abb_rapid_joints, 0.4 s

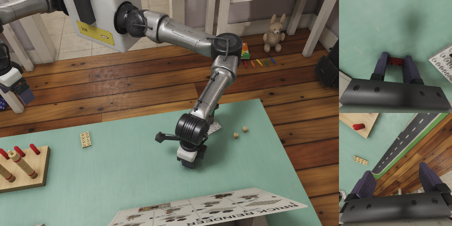R joints 104 -2 -83 65 -80 102 -111, 542 94 195, 0 0 -100, 0 -100 0, 94. L joints 26 93 -31 90 93 -85 -87, 387 648 13, 0 0 -100, -100 -9 0, 35. Torso joints 82. Base. Camera 775 846 805, -51 -36 -78, -52 85 -5
T_ROB_R: MoveAbsJ [104.2,-1.8,-82.8,65.4,-79.6,101.8,-110.8], vmax, fine, tool0;
T_ROB_R: g_MoveTo 94.0;
T_ROB_L: MoveAbsJ [26.4,92.6,-31.4,89.9,92.6,-85.1,-86.5], vmax, fine, tool0;
T_ROB_L: g_MoveTo 34.9;
Set_torso [82.1];
Set_base [0.0,0.0,0.0];

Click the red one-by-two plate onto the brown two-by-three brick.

T_ROB_L: MoveAbsJ [26.6,93.2,-31.2,90.3,93.1,-85.4,-86.2], vmax, fine, tool0;
T_ROB_L: g_MoveTo 0.3;
Set_base [0.1,-0.1,0.0];
